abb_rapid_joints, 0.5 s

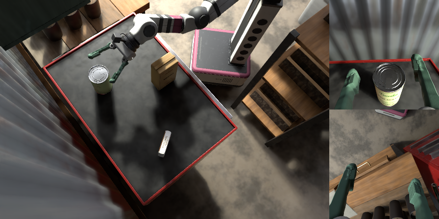R joints 96 1 26 -160 115 -154, 542 29 120, 0 0 -100, 0 100 0, 100. L joints 50 53 47 5 -45 -132, 607 681 148, 67 66 -34, 74 -64 22, 100. Torso joints 726. Camera 372 1112 1030, 0 -33 -95, -99 -11 4
T_ROB_R: MoveAbsJ [95.9,0.8,25.8,-159.9,115.1,-154.1], vmax, fine, tool0;
T_ROB_R: g_MoveTo 100.0;
T_ROB_L: MoveAbsJ [49.8,52.9,47.3,5.0,-45.3,-132.2], vmax, fine, tool0;
T_ROB_L: g_MoveTo 99.6;
Set_torso [725.9];

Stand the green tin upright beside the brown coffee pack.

T_ROB_R: MoveAbsJ [95.9,0.8,25.9,-159.9,115.2,-154.0], vmax, fine, tool0;
T_ROB_L: MoveAbsJ [51.1,51.8,41.1,5.6,-35.0,-148.2], vmax, fine, tool0;
